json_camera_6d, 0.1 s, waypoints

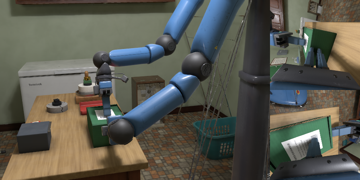R -113 93 1126, 11 98 -14, 20 -16 -97, 0. L -88 145 1040, -22 9 97, 10 99 -7, 13. Base. Camera 1351, -2 -96 -27
{"right": {"position": [-0.113, 0.093, 1.126], "rotation": [0.973, -0.083, 0.216, 0.200, -0.163, -0.966], "gripper": 0.000}, "left": {"position": [-0.088, 0.145, 1.040], "rotation": [0.971, -0.086, 0.225, 0.104, 0.992, -0.068], "gripper": 0.013}, "base": [0.000, 0.000, 0.000]}

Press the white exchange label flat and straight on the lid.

{"right": {"position": [-0.109, 0.100, 1.115], "rotation": [0.974, -0.080, 0.212, 0.196, -0.172, -0.965], "gripper": 0.000}, "left": {"position": [-0.088, 0.144, 1.041], "rotation": [0.973, -0.086, 0.214, 0.100, 0.993, -0.056], "gripper": 0.013}, "base": [0.000, 0.000, 0.000]}
